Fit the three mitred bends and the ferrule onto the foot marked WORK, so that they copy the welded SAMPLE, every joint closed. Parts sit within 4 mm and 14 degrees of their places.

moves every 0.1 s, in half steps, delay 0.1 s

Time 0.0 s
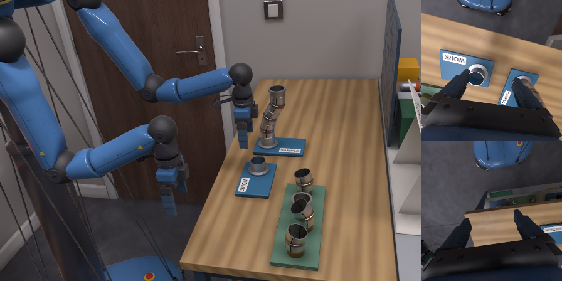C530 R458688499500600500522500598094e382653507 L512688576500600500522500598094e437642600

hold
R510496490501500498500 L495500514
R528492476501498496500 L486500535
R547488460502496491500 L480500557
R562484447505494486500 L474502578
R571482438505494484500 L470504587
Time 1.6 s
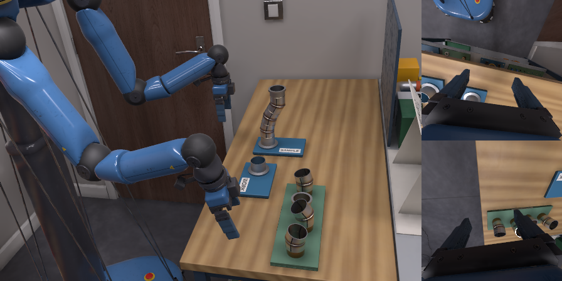C530 R498677463524596511508487599094e413641489 L494688625500600500522500598094e418651616

hold
hold
B502501500
B508505500
B516509500
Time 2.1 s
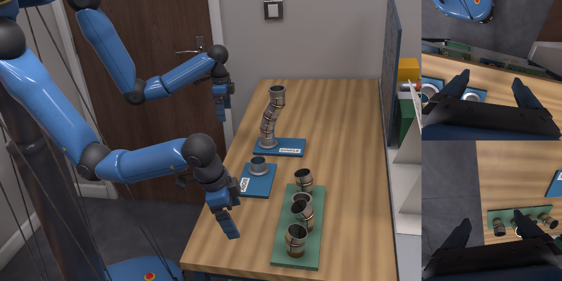C530 R498677463525596511508487599094e413641489 L495687625500600500522500598094e418651616

B522513500
B526515500
B528517500
B527516501
B522513501
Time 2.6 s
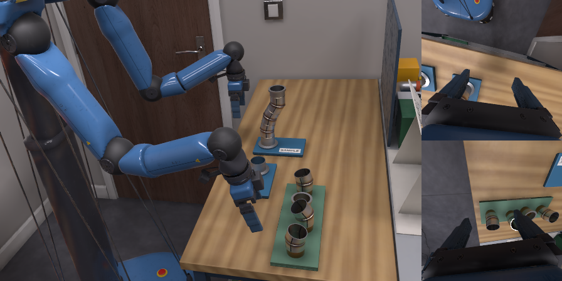C530 R514678469524596511508487599094e427641494 L510688630500600500522500598094e432651620

B516509500
B509505499
hold
hold
hold
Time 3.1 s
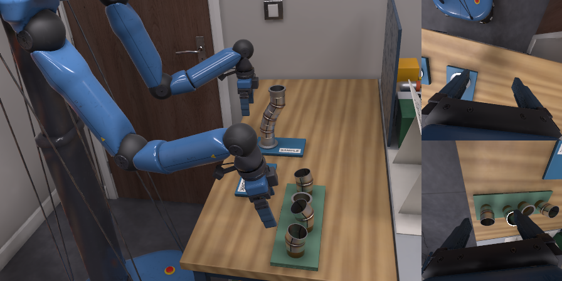C530 R520677470525596511508487599094e435641496 L516688632500600500522500598094e440651623

hold
hold
hold
hold
hold
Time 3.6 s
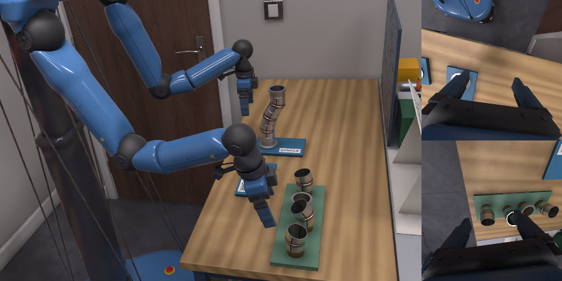C530 R520678471525596511508487599094e435641496 L517688632500600500522500598094e440651623

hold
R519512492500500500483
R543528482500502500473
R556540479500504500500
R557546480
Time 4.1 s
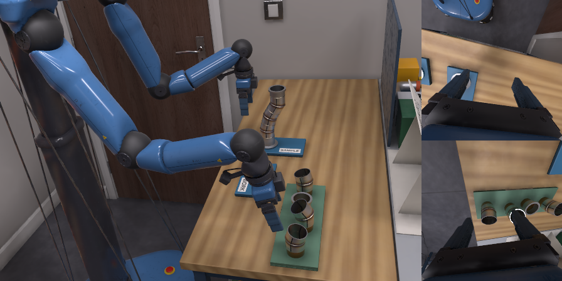C530 R526682468525596511509487599078e439639495 L516687632500600500522500598094e440651623

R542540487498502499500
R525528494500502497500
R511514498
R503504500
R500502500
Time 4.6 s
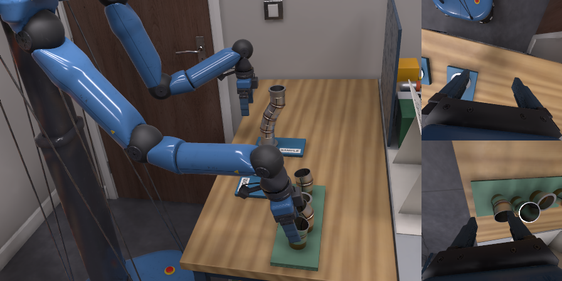C530 R534690465526596510510487599067e446633492 L516687632500600500522500598094e440651623

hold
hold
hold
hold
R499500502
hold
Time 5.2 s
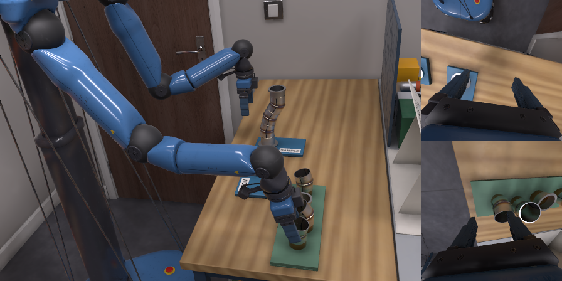C530 R534690465526596510510487599067e446633492 L516688632500600500522500598094e440651623

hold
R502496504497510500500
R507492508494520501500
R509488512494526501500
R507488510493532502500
